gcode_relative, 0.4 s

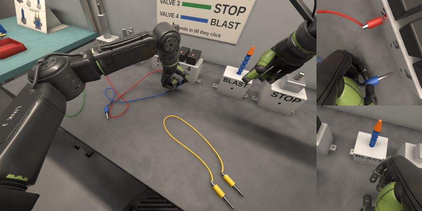R 403 -249 150, -2 47 -88, 70 -62 -35, 13, tips 17 27 106, 17 67 108, 6 43 74, -10 40 66, -21 39 59. L 520 -106 37, -4 -74 -67, -33 -63 71, 1, tips 18 -35 106, 18 -57 107, 6 -45 62, -10 -43 56, -22 -42 51. Base. Head 0 49. Camera 100 -2 391, 65 0 -76, 0 -100 0

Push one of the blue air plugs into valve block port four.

T1 G91 G1 X0.0 Y0.0 Z0.0 A0.0 B0.0 C0.0 S13.1
T2 G91 G1 X8.5 Y-4.6 Z1.0 A0.6 B0.2 C-0.1 S0.0
